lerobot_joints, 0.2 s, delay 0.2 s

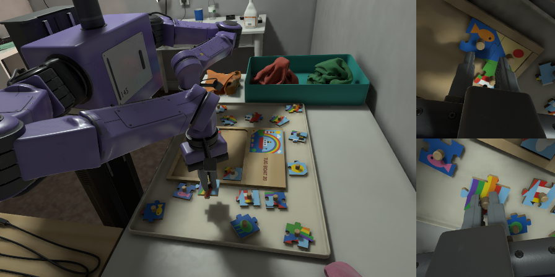R joints 110 57 62 127 -61 -90 -35, 398 -194 72, 0 -1 -100, 79 61 -1, 11. L joints 77 35 89 137 -66 -112 -17, 278 54 58, 0 0 -100, -42 91 0, 30. Torso joints 662. Base. Camera 575 -615 534, -29 76 -58, 95 29 -10
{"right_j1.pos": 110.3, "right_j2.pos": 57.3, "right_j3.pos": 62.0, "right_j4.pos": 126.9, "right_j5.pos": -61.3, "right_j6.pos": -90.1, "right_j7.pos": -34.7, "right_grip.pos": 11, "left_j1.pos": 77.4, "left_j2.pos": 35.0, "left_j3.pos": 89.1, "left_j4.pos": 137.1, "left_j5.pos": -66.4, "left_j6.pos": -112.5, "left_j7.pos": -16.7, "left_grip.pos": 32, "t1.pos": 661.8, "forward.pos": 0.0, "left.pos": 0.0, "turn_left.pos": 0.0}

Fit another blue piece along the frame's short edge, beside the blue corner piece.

{"right_j1.pos": 108.2, "right_j2.pos": 38.5, "right_j3.pos": 65.6, "right_j4.pos": 117.6, "right_j5.pos": -58.2, "right_j6.pos": -86.1, "right_j7.pos": -24.9, "right_grip.pos": 7, "left_j1.pos": 82.6, "left_j2.pos": 49.6, "left_j3.pos": 87.1, "left_j4.pos": 138.6, "left_j5.pos": -65.7, "left_j6.pos": -106.8, "left_j7.pos": 15.6, "left_grip.pos": 32, "t1.pos": 660.3, "forward.pos": -0.1, "left.pos": 0.0, "turn_left.pos": 0.0}
